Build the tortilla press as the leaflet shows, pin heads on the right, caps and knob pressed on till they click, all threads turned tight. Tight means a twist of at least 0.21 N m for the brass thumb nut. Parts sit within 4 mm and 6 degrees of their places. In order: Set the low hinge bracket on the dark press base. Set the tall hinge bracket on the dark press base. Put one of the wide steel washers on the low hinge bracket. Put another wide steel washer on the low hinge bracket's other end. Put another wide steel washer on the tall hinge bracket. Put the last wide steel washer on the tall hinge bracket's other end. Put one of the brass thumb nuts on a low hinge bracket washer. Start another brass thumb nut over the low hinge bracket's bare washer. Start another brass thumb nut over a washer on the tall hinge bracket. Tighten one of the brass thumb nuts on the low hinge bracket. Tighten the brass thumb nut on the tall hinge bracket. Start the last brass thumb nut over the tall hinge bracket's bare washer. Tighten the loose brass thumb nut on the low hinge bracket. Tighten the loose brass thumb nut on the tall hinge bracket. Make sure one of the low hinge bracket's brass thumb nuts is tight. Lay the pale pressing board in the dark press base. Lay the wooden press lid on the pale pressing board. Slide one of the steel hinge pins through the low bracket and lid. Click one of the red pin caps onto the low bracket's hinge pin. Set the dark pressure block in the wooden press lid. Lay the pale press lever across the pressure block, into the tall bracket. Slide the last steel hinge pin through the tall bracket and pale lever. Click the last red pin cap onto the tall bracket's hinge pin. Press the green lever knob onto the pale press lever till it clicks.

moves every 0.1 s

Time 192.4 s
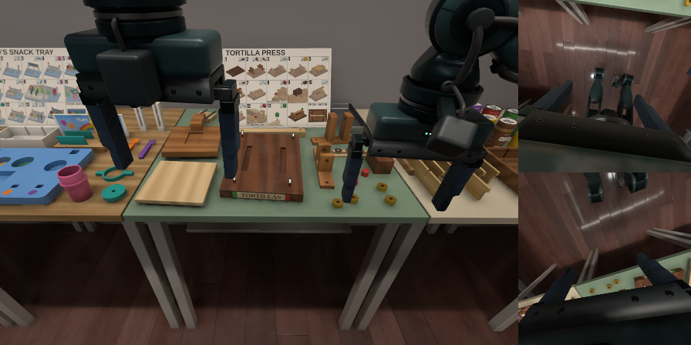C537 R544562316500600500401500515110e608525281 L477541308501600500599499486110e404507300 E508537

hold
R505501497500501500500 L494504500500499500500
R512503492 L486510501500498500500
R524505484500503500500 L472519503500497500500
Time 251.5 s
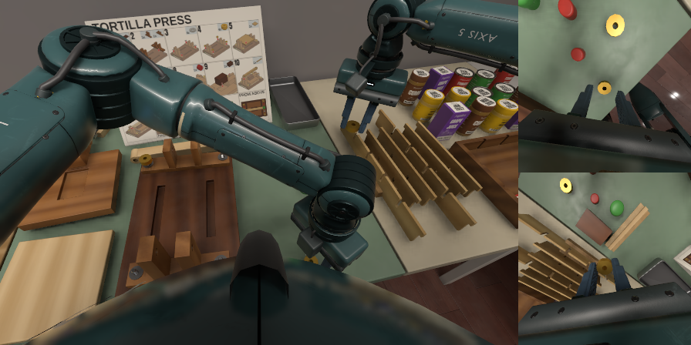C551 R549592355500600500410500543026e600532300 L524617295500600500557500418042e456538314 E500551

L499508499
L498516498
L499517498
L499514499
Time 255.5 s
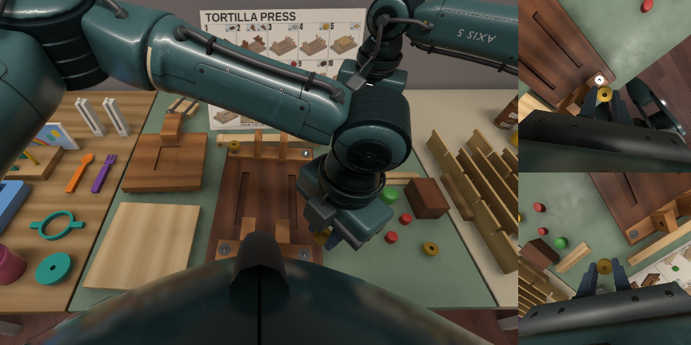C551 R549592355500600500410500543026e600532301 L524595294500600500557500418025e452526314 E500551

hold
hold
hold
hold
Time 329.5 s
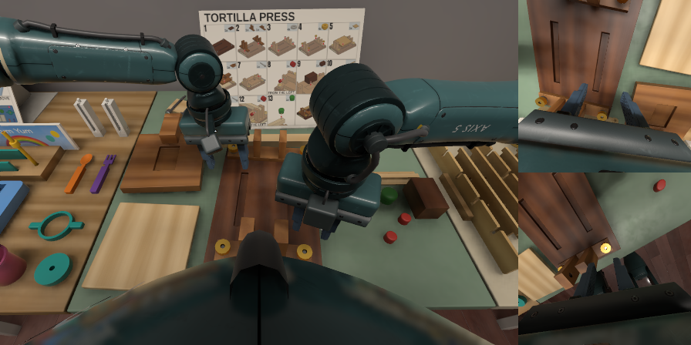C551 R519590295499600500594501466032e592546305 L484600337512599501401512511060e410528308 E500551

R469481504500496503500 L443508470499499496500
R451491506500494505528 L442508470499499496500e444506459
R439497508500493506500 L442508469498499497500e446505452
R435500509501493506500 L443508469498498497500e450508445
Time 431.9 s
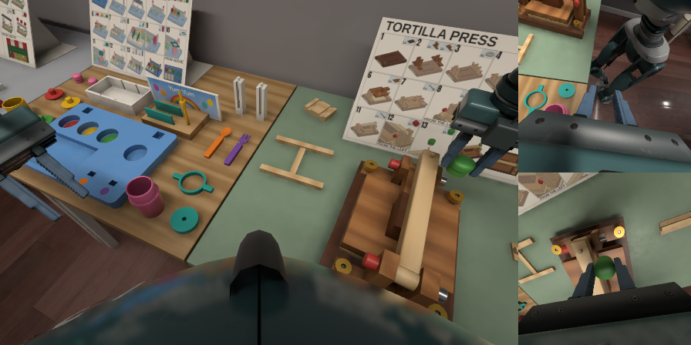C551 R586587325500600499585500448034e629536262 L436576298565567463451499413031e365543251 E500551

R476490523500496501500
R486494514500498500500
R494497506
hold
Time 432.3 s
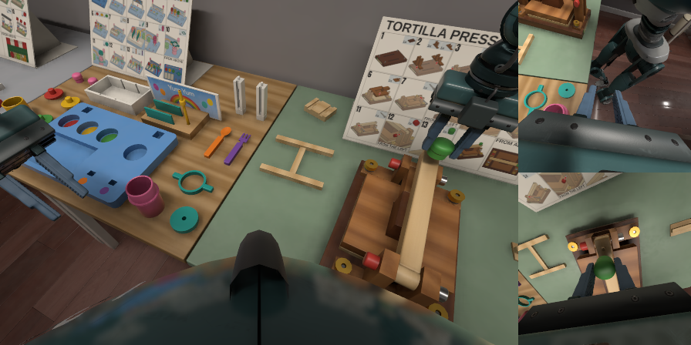C551 R580585331500600499587500450034e625533272 L436575298565567463451499413031e365542252 E500551

R500500500
hold
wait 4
R504504507500499500500
R508507513501499500500
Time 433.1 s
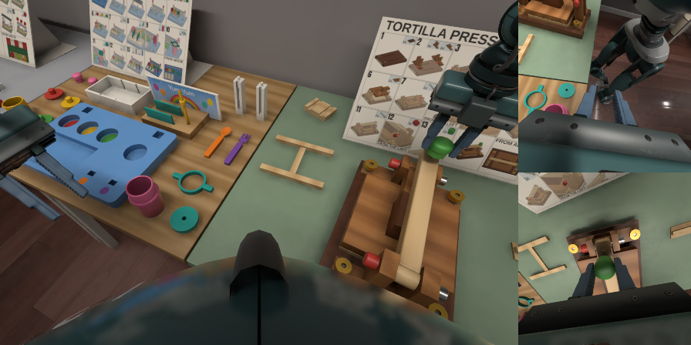C551 R581586333500600499587500451034e625533272 L436575298565567463451499413031e365542252 E500551

R507506511
R504504507
R502504503
R501504501
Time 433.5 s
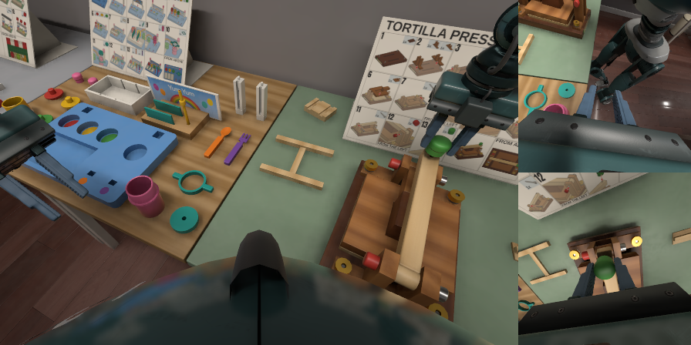C551 R583588335500600500587500451034e624534273 L436575298565567463451499413031e365542252 E500551

R500504500
R500505500
R500506500
R500508499
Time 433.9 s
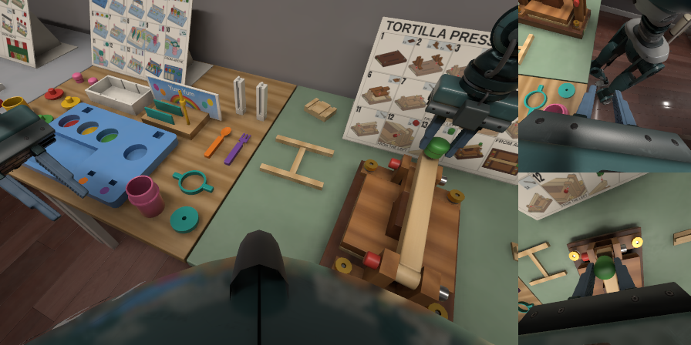C551 R583589336500600501587500451034e625535273 L436575298565567463451499413031e365542252 E500551

hold
R500509499
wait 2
R500501499
R500494499
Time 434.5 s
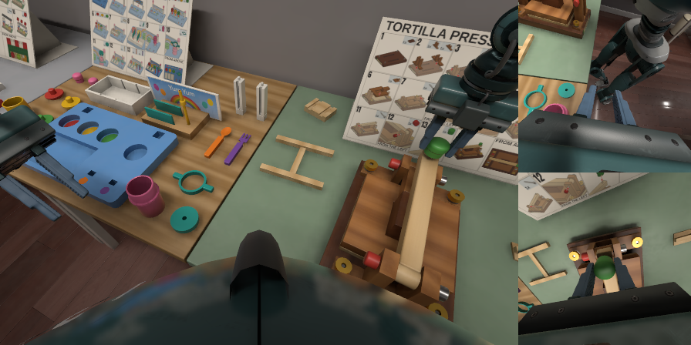C551 R583589336500600501587500451034e625535273 L436576298565567463451499413031e365543252 E500551

R497489496
R495487492
R494493490
R494498490499501500500
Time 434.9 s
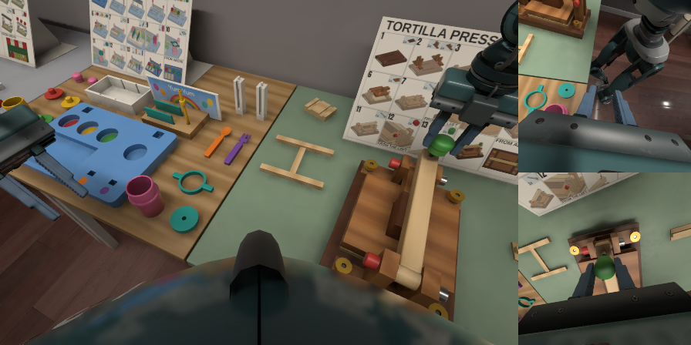C551 R581585332500600501587500451034e625534272 L436575298565567463451499413031e365542252 E500551

R496500493
hold
hold
hold
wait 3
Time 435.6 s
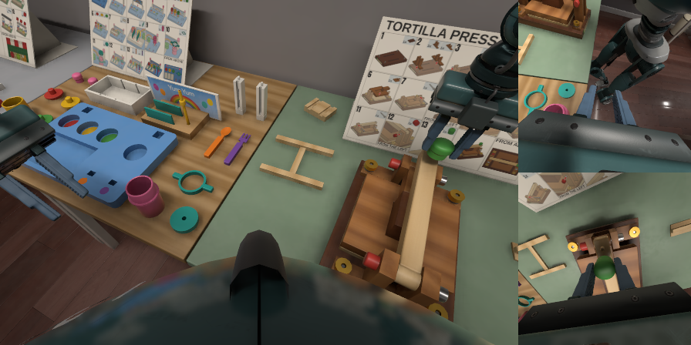C551 R580585330500600500587500450034e625534271 L436575298565567463451499413031e365542252 E500551

R504503506
R507505512
R506506511
R504505506501500500500
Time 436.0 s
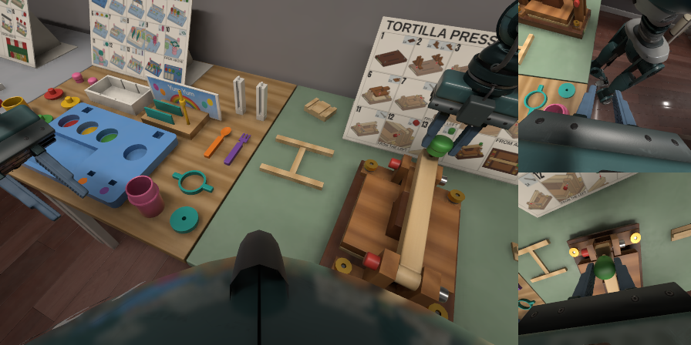C551 R582587334500600499587500450034e624534273 L436575298565567463451499413031e365542251 E500551

R502504503
R501504501
R500505500
R500505500
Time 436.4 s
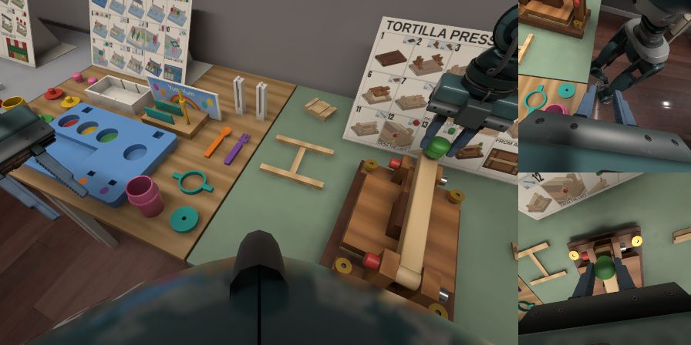C551 R583588335500600500587500450034e625535273 L436575298565567463451499413031e365542252 E500551

R500506500
R500507499
R500505500
hold
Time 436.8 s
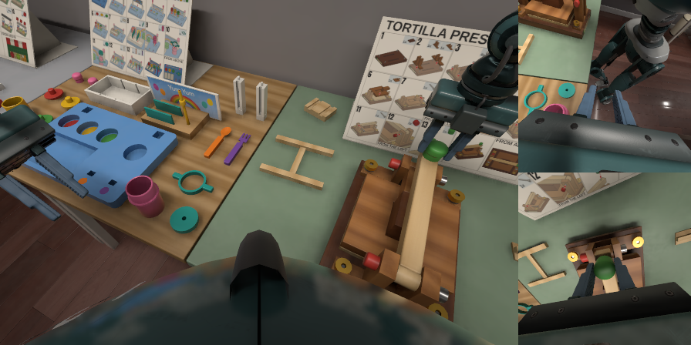C551 R583591335500600500587500450034e625536273 L436575298565567463451499413031e365542252 E500551

hold
hold
R500505500
R500509500
R500510499
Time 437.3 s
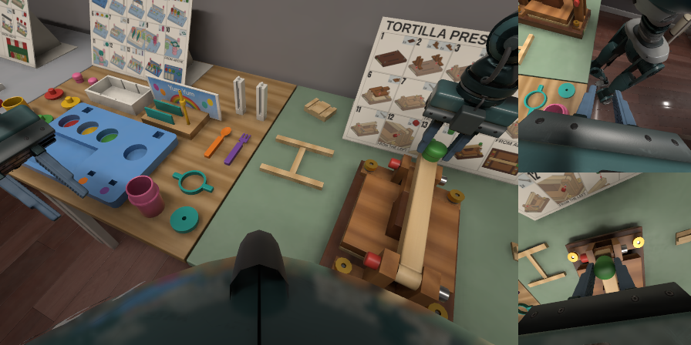C551 R583591335500600501587500450034e625536273 L436575298565567463451499413031e365542252 E500551

R500512499
hold
R499510499
R500505499
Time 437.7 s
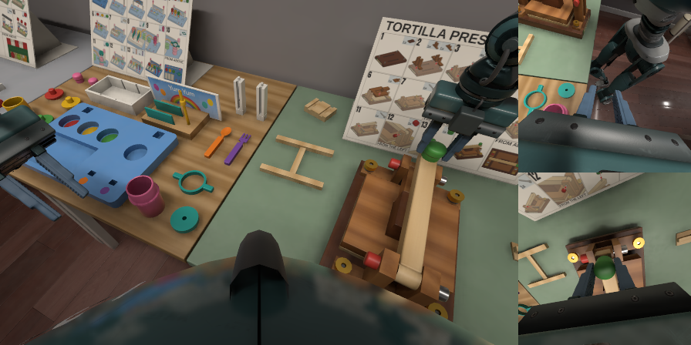C551 R583591335500600501587500450034e625536273 L436576298565567463451499413031e365542252 E500551

R500498499
R500494499
R500491499
R499493499
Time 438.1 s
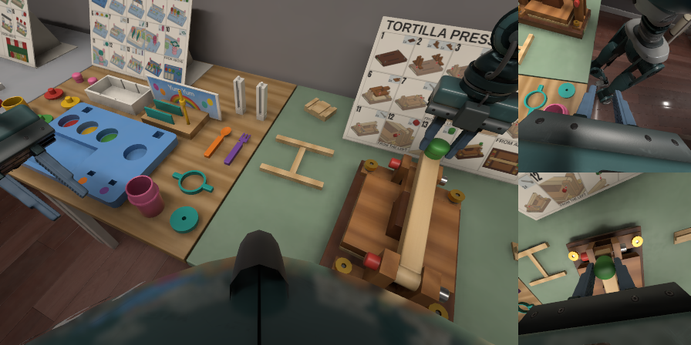C551 R583589335500600501587500450034e625535273 L436575298565567463451499413031e365542252 E500551

R500497500
hold
hold
hold
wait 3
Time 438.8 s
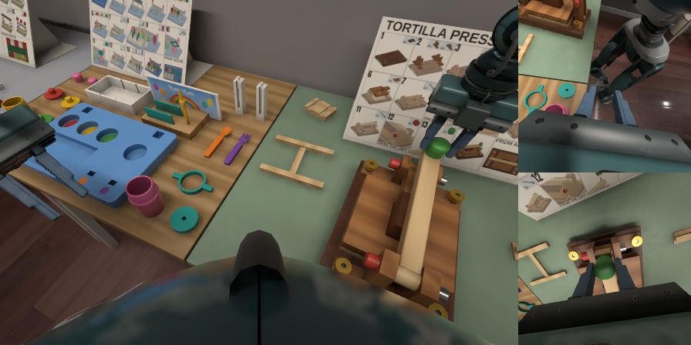C551 R583589335500600501587500450034e625535273 L436575298565567463451499413031e365542252 E500551

R499503500
R499506500
R500506500
R501504500
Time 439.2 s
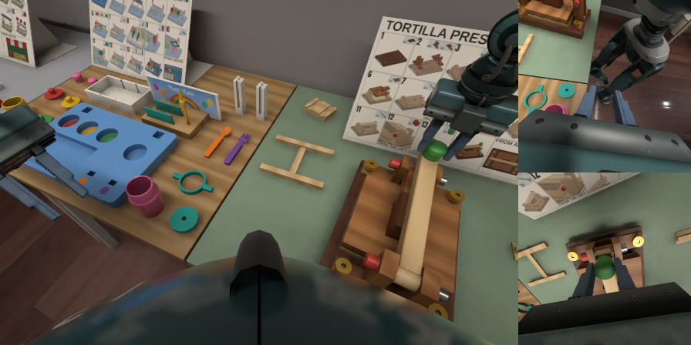C551 R583591335500600500587500450034e625536273 L436575298565567463451499413031e365542252 E500551

Re500496499
R500501500
hold
hold
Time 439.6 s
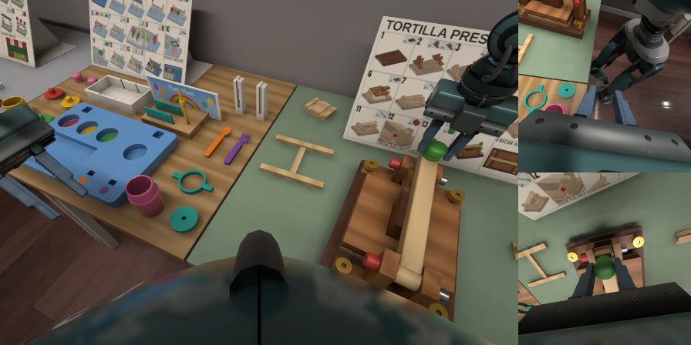C551 R583591335500600500587500450034e625535273 L436575298565567463451499413031e365542252 E500551

R500500500500500500512
hold
hold
hold
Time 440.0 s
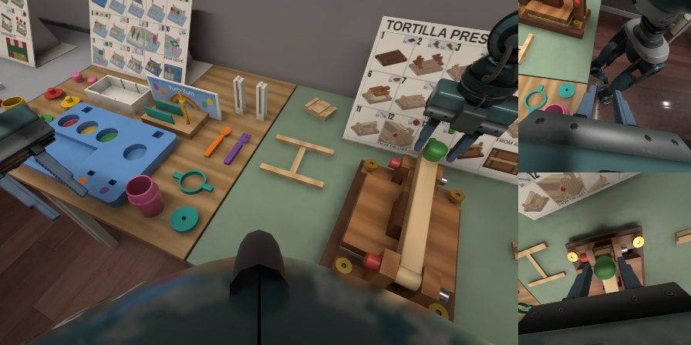C551 R583591335500600500587500450046e625535273 L436575298565567463451499413031e365542252 E500551

hold
hold
R500490500
R501478499
R506473496
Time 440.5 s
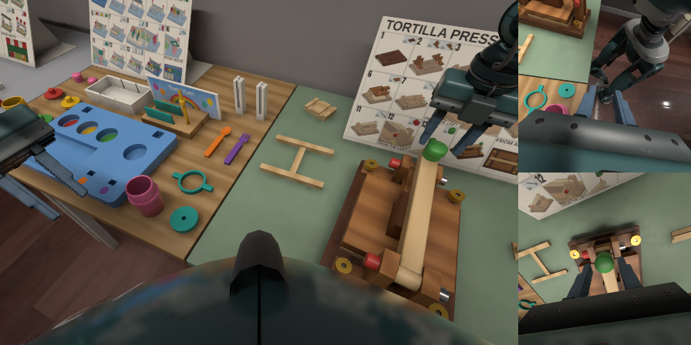C551 R583585334500600500587500450046e625533273 L436575298565567463451499413031e365542252 E500551

R514474491
R527482483
R536491478
R530497481
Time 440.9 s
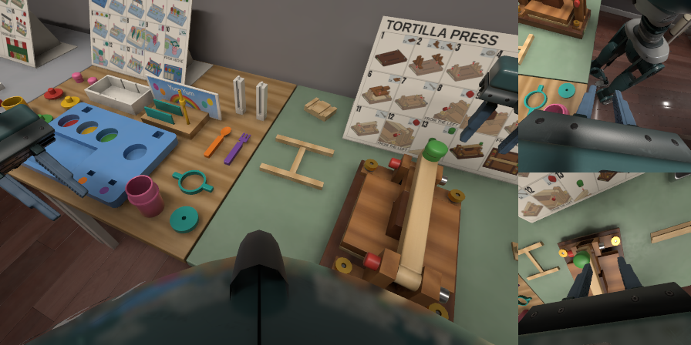C551 R595578327500600501586501450046e629533263 L436575298565567463451499413031e365542252 E500551

R519499488
R509500494
hold
hold
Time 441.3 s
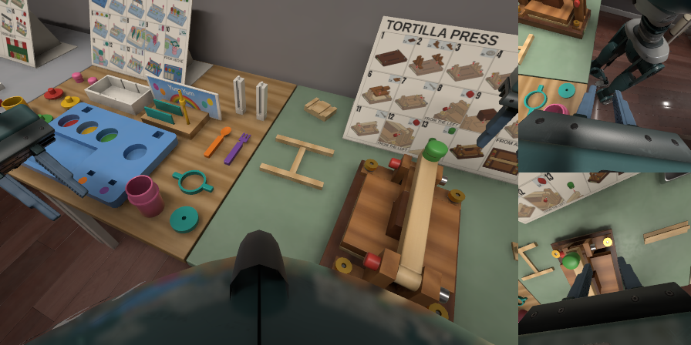C551 R599578324500600500587501450046e631534257 L436575298565567463451499413031e365542252 E500551

hold
hold
hold
hold
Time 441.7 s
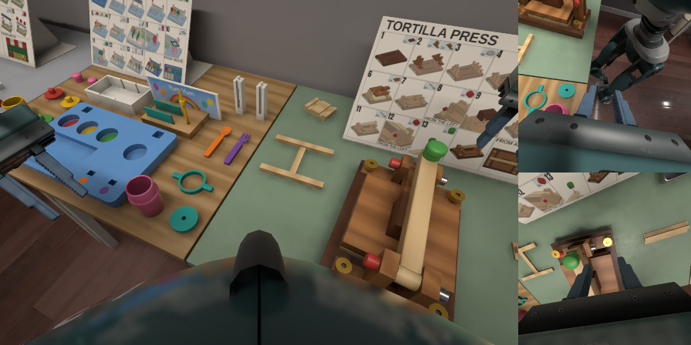C551 R599578324500600500587500450046e630534258 L436575298565567463451499413031e365542252 E500551

hold
hold
hold
hold
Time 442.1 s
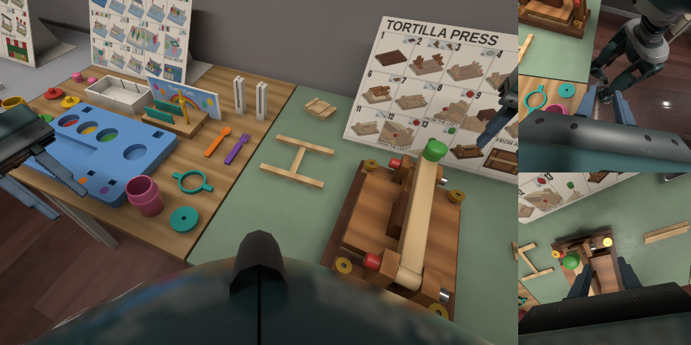C551 R599578324500600500587500450046e630534258 L436575298565567463451499413031e365542252 E500551

done
